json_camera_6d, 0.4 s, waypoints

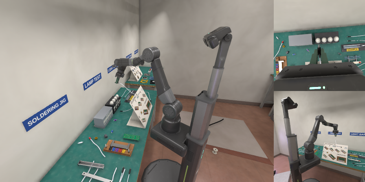R -204 -92 1362, -35 80 49, 24 -43 87, 10. Base. Camera 1666, -1 -90 -43
{"arm": {"position": [-0.204, -0.092, 1.362], "rotation": [-0.904, -0.425, 0.039, 0.238, -0.427, 0.873], "gripper": 0.010}, "base": [0.000, 0.000, 0.000]}

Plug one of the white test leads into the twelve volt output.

{"arm": {"position": [-0.213, 0.057, 1.348], "rotation": [-0.926, -0.370, 0.072, 0.238, -0.427, 0.872], "gripper": 0.000}, "base": [0.000, 0.000, 0.000]}
